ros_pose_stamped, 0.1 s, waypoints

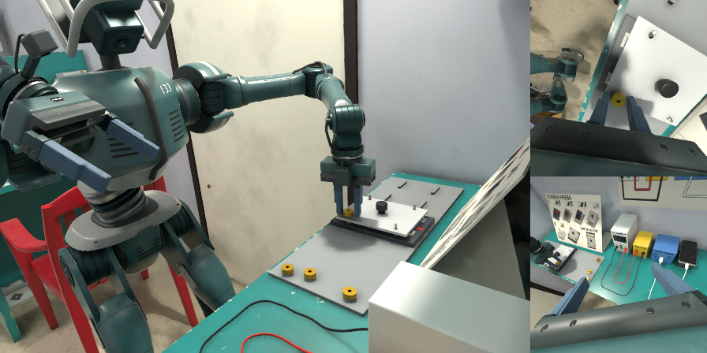R 395 -195 1112, 70 40 -59, 52 -85 4, 110. L 436 273 855, 0 0 -100, 98 20 0, 30. Base. Camera 810 -392 1234, -64 68 -35, 75 65 -10
right_pose: {position: {x: 0.3950, y: -0.1947, z: 1.1115}, orientation: {x: -0.856, y: -0.251, z: -0.439, w: 0.107}}
right_gripper: {position: 0.1100}
left_pose: {position: {x: 0.4363, y: 0.2729, z: 0.8547}, orientation: {x: -0.633, y: -0.774, z: -0.001, w: 0.000}}
left_gripper: {position: 0.0304}
base: {forward: 0.0000, left: 0.0000, turn_left: 0.000}

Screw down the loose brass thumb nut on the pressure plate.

right_pose: {position: {x: 0.3951, y: -0.1948, z: 1.1116}, orientation: {x: -0.856, y: -0.251, z: -0.439, w: 0.107}}
left_pose: {position: {x: 0.4359, y: 0.2734, z: 0.8545}, orientation: {x: -0.593, y: -0.805, z: -0.001, w: 0.000}}
left_gripper: {position: 0.0164}
base: {forward: 0.0000, left: -0.0005, turn_left: 0.000}
